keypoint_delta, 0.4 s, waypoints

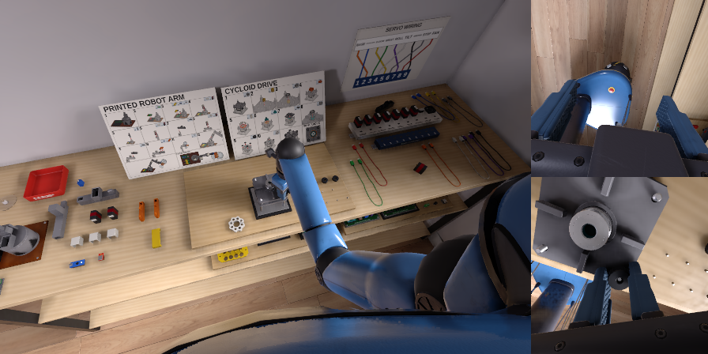R 66 778 446, 0 100 0, 67 0 74, 24. L -548 746 -140, -1 100 0, -18 0 98, 94. Base. Head -15 57. Camera 1758, 0 84 55, 100 0 0

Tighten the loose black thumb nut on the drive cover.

R500500500519501516482500484 L500500501 B500500500
